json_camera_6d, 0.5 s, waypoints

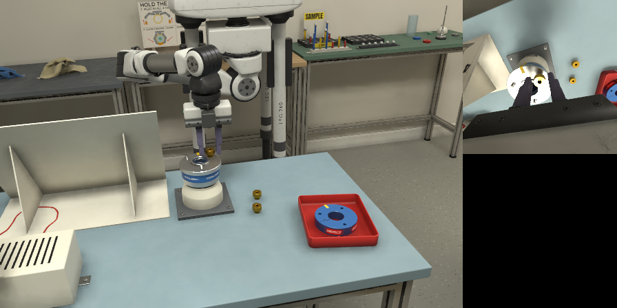R -54 -12 1030, 4 89 45, 99 -9 10, 31. Base. Camera 588, -4 -89 -45
{"arm": {"position": [-0.054, -0.012, 1.030], "rotation": [-0.127, -0.447, 0.886, 0.991, -0.092, 0.096], "gripper": 0.031}, "base": [0.000, 0.000, 0.000]}

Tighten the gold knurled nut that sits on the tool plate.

{"arm": {"position": [-0.054, -0.011, 1.030], "rotation": [0.063, -0.457, 0.887, 0.997, -0.006, -0.073], "gripper": 0.009}, "base": [0.000, 0.000, 0.000]}
